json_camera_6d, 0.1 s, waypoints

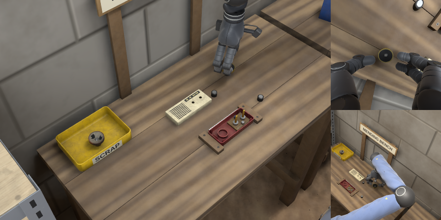R 202 -153 1326, 3 65 76, -41 71 -58, 51, tips 0 -38 161, 15 36 162, -15 36 163. Base. Camera 1820, -3 -65 -76
{"arm": {"position": [0.202, -0.153, 1.326], "rotation": [0.914, 0.291, -0.284, -0.405, 0.705, -0.582], "gripper": 0.051, "thumb": [0.000, -0.038, 0.161], "index": [0.015, 0.036, 0.162], "middle": [-0.015, 0.036, 0.163]}, "base": [0.000, 0.000, 0.000]}

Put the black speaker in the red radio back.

{"arm": {"position": [0.205, -0.136, 1.348], "rotation": [0.907, 0.301, -0.293, -0.419, 0.703, -0.574], "gripper": 0.052, "thumb": [0.000, -0.038, 0.161], "index": [0.015, 0.036, 0.162], "middle": [-0.015, 0.037, 0.163]}, "base": [0.000, 0.001, 0.000]}
